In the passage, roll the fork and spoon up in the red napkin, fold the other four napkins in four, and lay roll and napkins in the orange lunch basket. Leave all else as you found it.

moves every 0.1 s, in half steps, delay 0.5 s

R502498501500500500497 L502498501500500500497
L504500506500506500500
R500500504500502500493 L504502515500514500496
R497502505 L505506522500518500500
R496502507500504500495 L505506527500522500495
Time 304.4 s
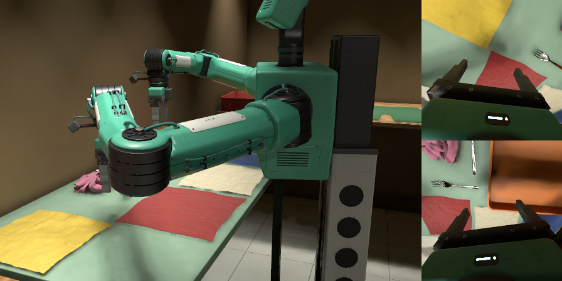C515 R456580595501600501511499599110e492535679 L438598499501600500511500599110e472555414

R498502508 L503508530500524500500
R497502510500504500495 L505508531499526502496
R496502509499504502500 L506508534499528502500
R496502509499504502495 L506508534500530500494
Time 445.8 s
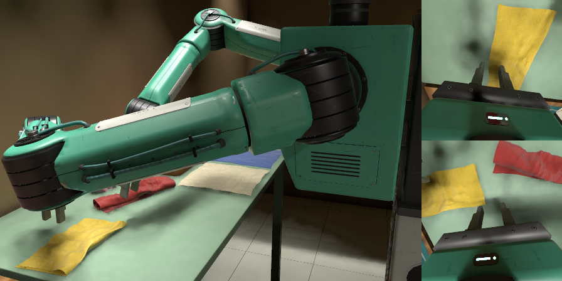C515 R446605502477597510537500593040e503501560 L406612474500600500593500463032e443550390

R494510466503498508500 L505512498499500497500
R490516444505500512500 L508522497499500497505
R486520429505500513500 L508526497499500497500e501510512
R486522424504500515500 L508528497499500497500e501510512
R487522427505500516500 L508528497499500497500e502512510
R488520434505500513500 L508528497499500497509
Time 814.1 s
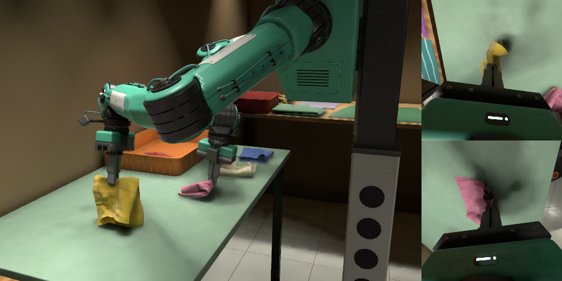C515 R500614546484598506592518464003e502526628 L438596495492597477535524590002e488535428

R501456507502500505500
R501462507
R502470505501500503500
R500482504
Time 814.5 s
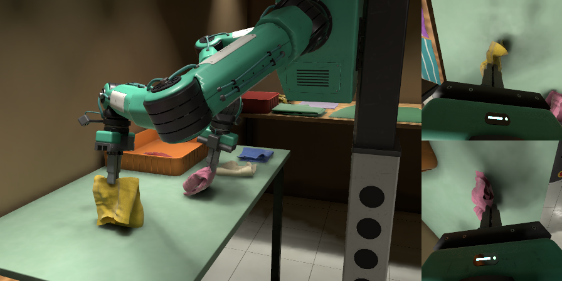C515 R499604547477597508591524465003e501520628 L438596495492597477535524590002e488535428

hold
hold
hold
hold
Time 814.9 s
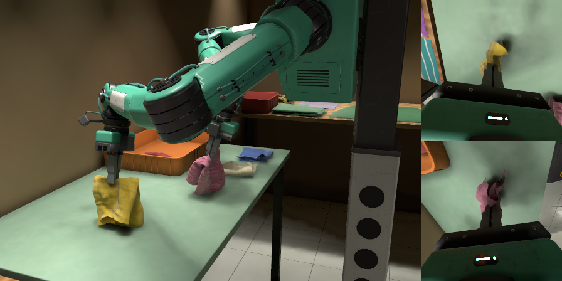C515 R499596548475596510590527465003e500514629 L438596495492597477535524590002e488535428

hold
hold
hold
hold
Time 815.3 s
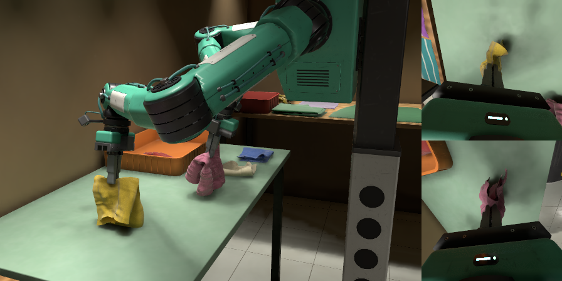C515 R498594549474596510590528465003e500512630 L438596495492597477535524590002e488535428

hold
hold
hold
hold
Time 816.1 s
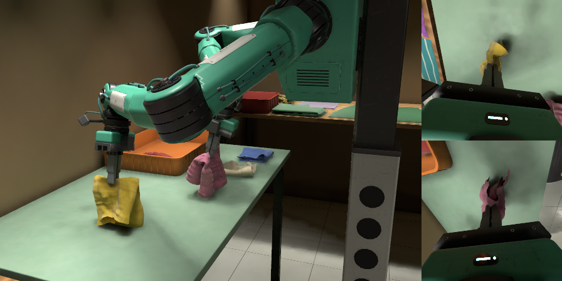C515 R498594549474596510590527465003e500512630 L438596495492597477535524590002e488535428

hold
hold
hold
R503494504
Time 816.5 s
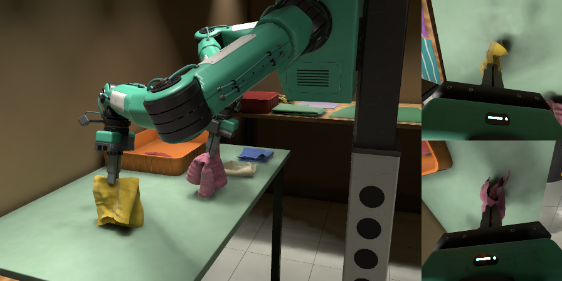C515 R498594549474596510590527465003e500512630 L438596495492597477535524590002e488535428

R500470522501500503500
R497444543e504452542
R493428559501502503500
R490426566503502504500
R488444570503500504500
R487464572503500504500
R487480576502500505500
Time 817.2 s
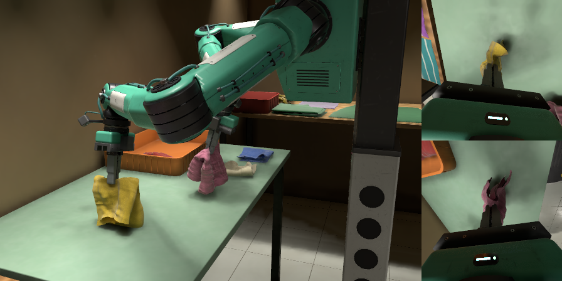C515 R498592550474596510589528465003e500511632 L438596495492597477535524590002e488535428

R486488578502500505500
R483490583503500504500
R480490586503500504500
R479492588502500505500e549478573
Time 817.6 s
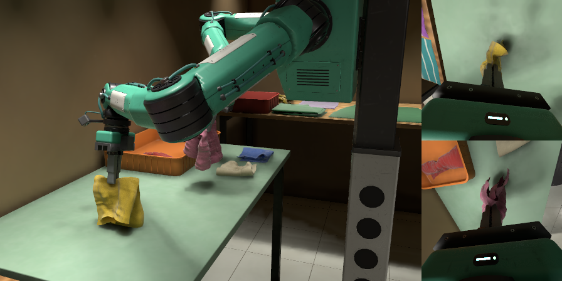C515 R496578564472595511589530465003e503499646 L438596495492597477535524590002e488535428

R478492590504500506500
R475492590504500506500
R475494592502500505500
R474494594502500505500
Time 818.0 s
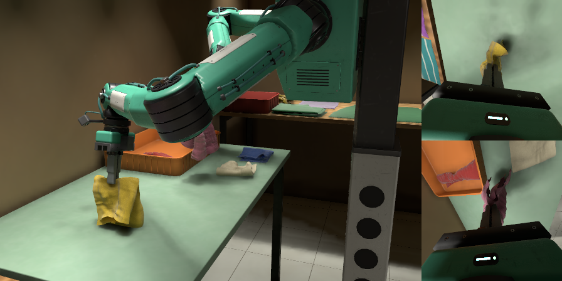C515 R492574583469594512588534466003e510494661 L438596495492597477535524590002e488535427

R472494593502502505500e561486557
R471496590504502506500
R469494590504500506500
R470496588504500506500
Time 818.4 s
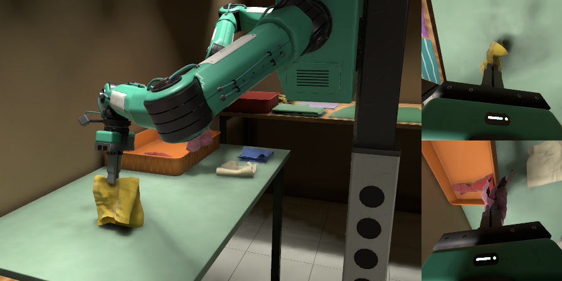C515 R487573599465593514586537466003e522490677 L438596495492597477535524590002e488535427

R469496585501500507500
R464498587503500508500e548498530
R464500587504500506500e541496525
R461500588504500506500e535500519
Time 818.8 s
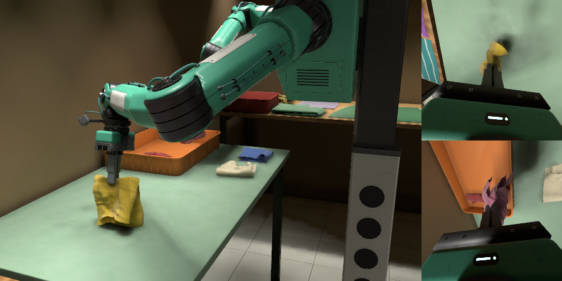C515 R480572622461591516585542467003e535487690 L438596495492597477535524590002e488535427

R460500590503500508500
R458502589503500508500
R457504588503500508500
R455506583503500508500
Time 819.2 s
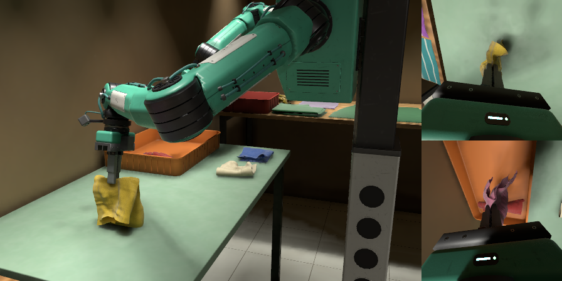C515 R473572640457589517583546468003e547487698 L438596495492597477535524590002e488535427

R455506578503500508500e504506502
R456506572505500509500e496504498
R455508565504500511500 Le496498504
R455518556504500511500
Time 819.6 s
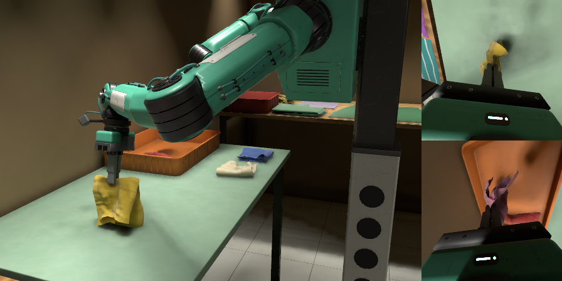C515 R464573660453586519580550469003e555488702 L438596495491597477535524590002e488535427

R456530548505500512500
R459550538505500512500
R465562530504500511500
R481544515503500508500
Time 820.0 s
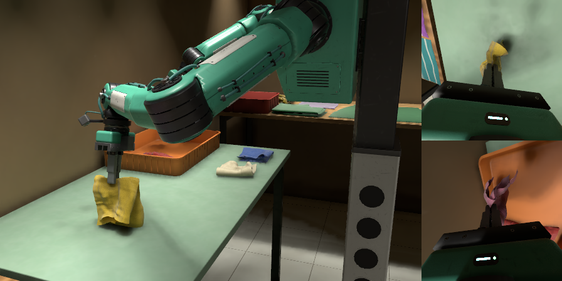C515 R454575676448583521577556470003e557490703 L438596495492597477535524590002e488535427

R496514503
hold
hold
hold
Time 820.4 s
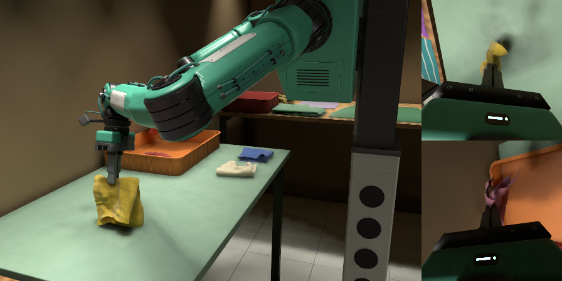C515 R444584686442578523573562472003e554495702 L438596495492597477535524590002e487535427

hold
hold
R501498498
hold
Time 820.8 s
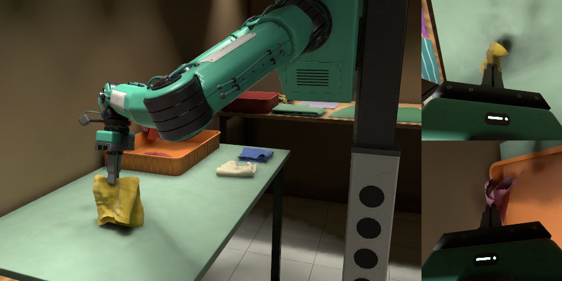C515 R442588688440576524571564472003e552500701 L438596495491597477535524590002e488535427

hold
hold
hold
hold
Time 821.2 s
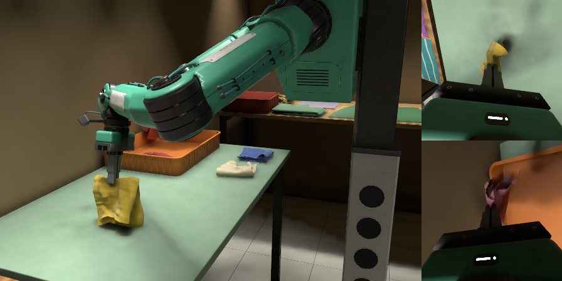C515 R442588688440577524571564472003e552500701 L438596495492597477535524590002e488535427

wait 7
R488514507499500502500
R476528513500500504500
R485530508
R507522499501500503500
R532516489501500503500
R548514484500500504500e527514513
R549516482e523510512
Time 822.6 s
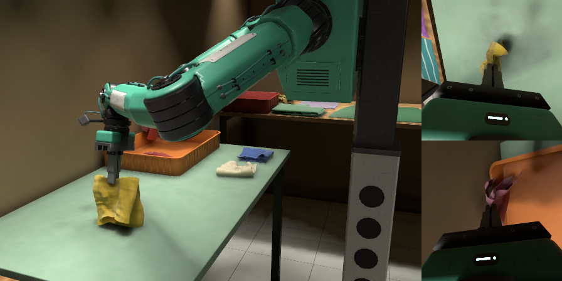C515 R441589688440576524571565472003e551501701 L438596495491597477535524590002e488535427

R546522483e522516509
R541526485e517520506
R538526485
R538530485
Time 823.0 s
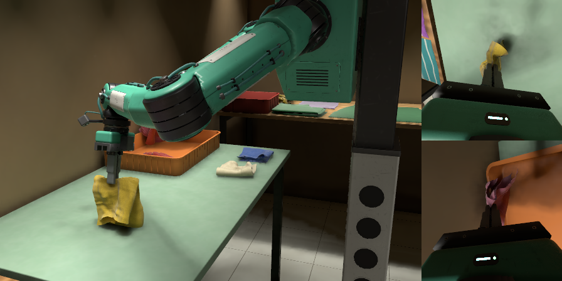C515 R441595688438575524570566472003e551505700 L438596495492597477535524590002e488535427

R536528486
R538536487501500498500
R538540487
R532536489
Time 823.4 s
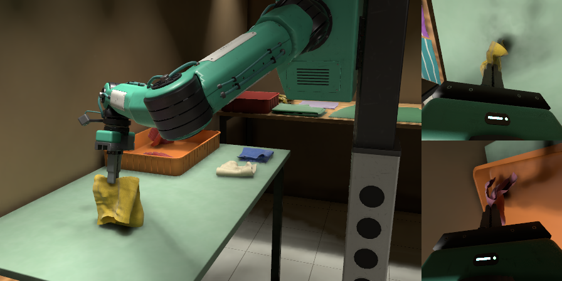C515 R451599684437574524569567472003e557508703 L438596495491597477535524590002e488534427

R527530491498500499500
R516516495
hold
hold
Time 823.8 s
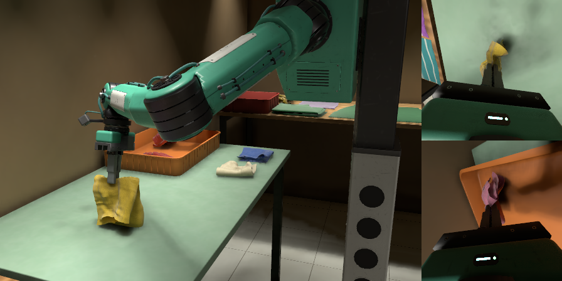C515 R459606681438575524569567473003e561513704 L438596495491597477535524590002e487535427

hold
hold
hold
hold
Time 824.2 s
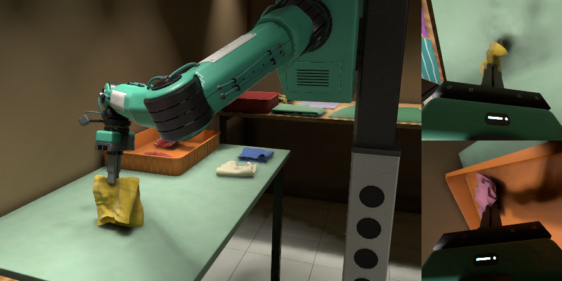C515 R464613680438575524570566472003e563517704 L438596495492597477535524590002e487535427

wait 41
R504508497501500498500
R506518496e487506494
R506522496e486508493
R506524496e492514494
R506522496
R505516498
R504508500
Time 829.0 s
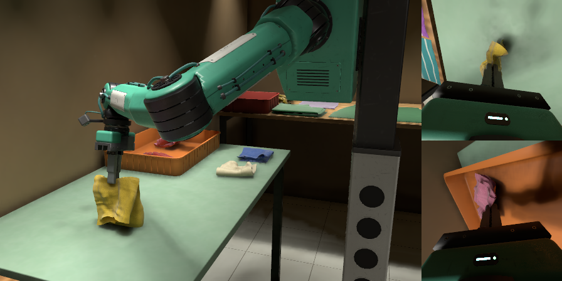C515 R464614679439576524570565472003e563518704 L438596495491597477535524590002e487535427

R503502499
hold
hold
R500496500500500500510
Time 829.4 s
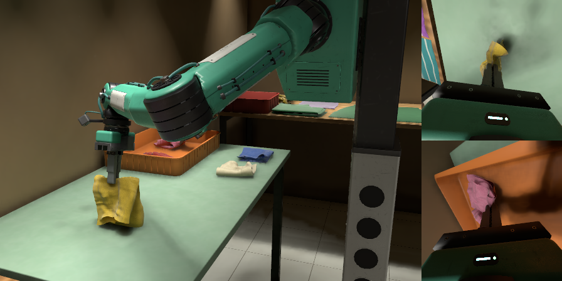C515 R465619679439576524570565472003e561520703 L438596495492597477535524590002e487535427

R497494501500500500514
R496494503
R496494503500500500507
R495494502
R496492503
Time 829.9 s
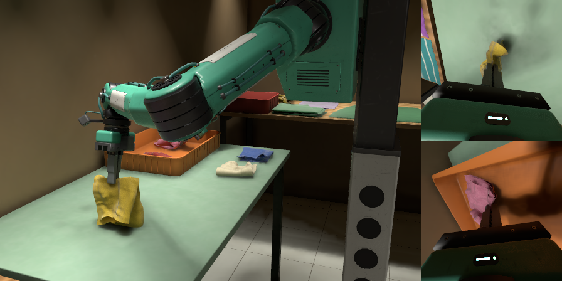C515 R465620679439576524570565472003e561521703 L438596495492597477535524590002e487535427

R502492501
R510492498
R521490493
R529490490
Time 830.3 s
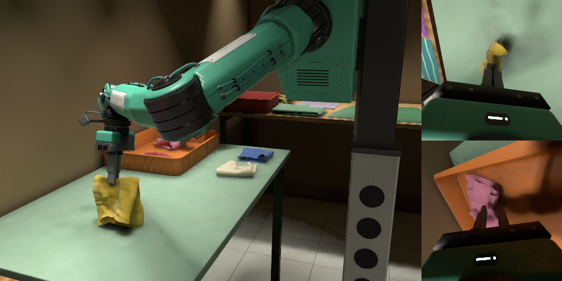C515 R464619679439576524571565472023e561520703 L438596495492597477535524590002e487535427

R528488489
R524484492499500497500
R520472492497500487500
R518462495493500479500e487444505
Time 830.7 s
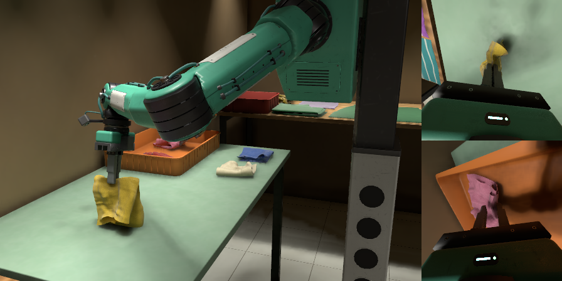C515 R464618679439576524571565472024e561520703 L438596495492597477535524590002e487535427

R516454495489500472500
R517452493488500470500
R517454493490500471500
R513462495492500476500
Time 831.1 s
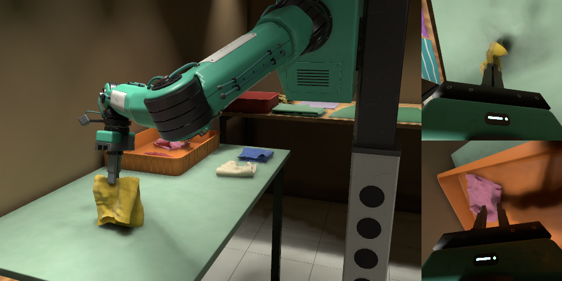C515 R469615677440576524571565472024e565519705 L438596495491597477535524590002e487535427

R508478497494500486500
hold
hold
hold
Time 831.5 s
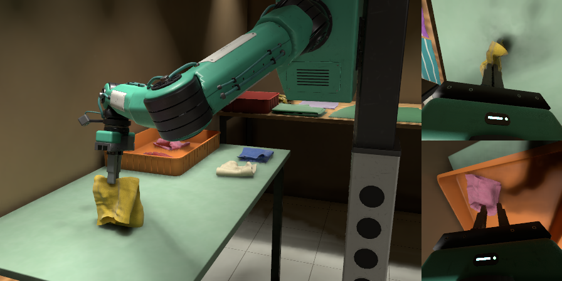C515 R473607676455588518582548468024e563506706 L438596495492597477535524590002e487535427

hold
hold
hold
hold
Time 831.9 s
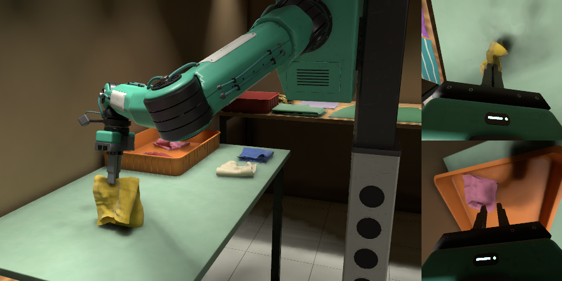C515 R474602675465593514587537466024e562500705 L438596495492597477535524590002e487535427

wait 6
R523484494496508496500 L497472523497510501500
R544470488489518490500e519480507 L493446546495520502500e480506519
R558460486485524486500e527474509 L491428563494526504500e456504548
R565462485484528483500 L490426571494528504500
R566468484486530484500 L487436576494530504500
R563476484487530485500 L488450579494530504500e448492564
R562488488488530488500 L490468580496530504500e450482560
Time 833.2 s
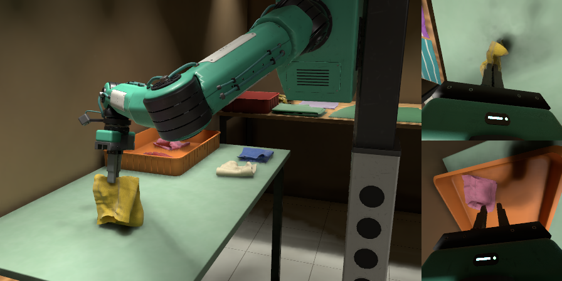C515 R476601674467593513586536464024e563500706 L437594497491597477538525589002e486535428

R559496489491530491500 L489478581498530504500e456488561
R559500489493532492500 L490486584498530504500e458486562
R559500489494532490507 L489488586497530505500e458480566
R556500490493532492500 L488488588497532505500e463488571
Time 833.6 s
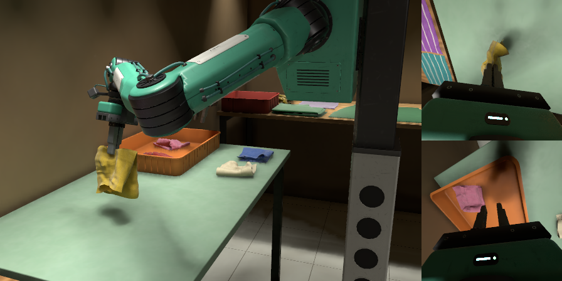C515 R489593671479597508580522444024e570495708 L435580512483596476554530579002e477535439

R558500491493532492500 L488490592497532505500e467494575
R555500492495532493500 L490490593499530506500e473500578
R555500492495532493506 L491490596498530508500e476500580
R554502491496530494500 L491492596496530507500e479498583
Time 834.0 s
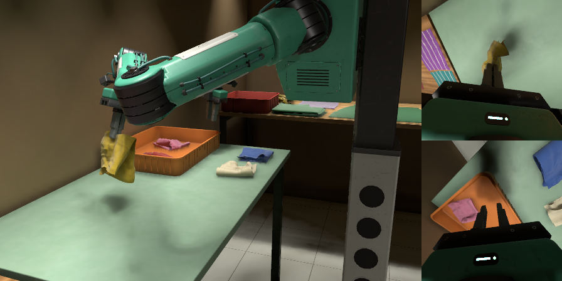C515 R501592668488599505566512426024e578495710 L432575530476594478570533564002e467532452

R549500491498530495500 L491494596496528507500e483494581
R545500491498528495500 L493494595498528508500
R543502490497526496504 L494496593498526508500
R538502490498524499500 L495496591496524507500
